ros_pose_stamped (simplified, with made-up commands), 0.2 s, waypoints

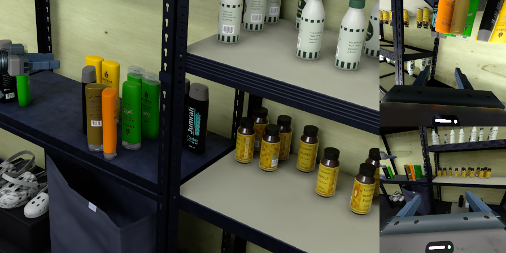R 409 -341 208, 53 84 -7, 85 -53 5, 110. L 331 528 314, 96 28 -9, -28 96 -7, 59. Camera 433 -1101 945, 15 88 -45, 99 -15 5
right_pose: {position: {x: 0.4094, y: -0.3414, z: 0.2084}, orientation: {x: -0.632, y: -0.368, z: -0.605, w: 0.314}}
right_gripper: {position: 0.1100}
left_pose: {position: {x: 0.3306, y: 0.5279, z: 0.3137}, orientation: {x: -0.129, y: 0.727, z: 0.070, w: 0.671}}
left_gripper: {position: 0.0592}

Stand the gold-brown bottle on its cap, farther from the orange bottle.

right_pose: {position: {x: 0.4096, y: -0.3414, z: 0.2083}, orientation: {x: -0.632, y: -0.368, z: -0.605, w: 0.314}}
left_pose: {position: {x: 0.3416, y: 0.5568, z: 0.3046}, orientation: {x: -0.284, y: 0.707, z: 0.045, w: 0.646}}
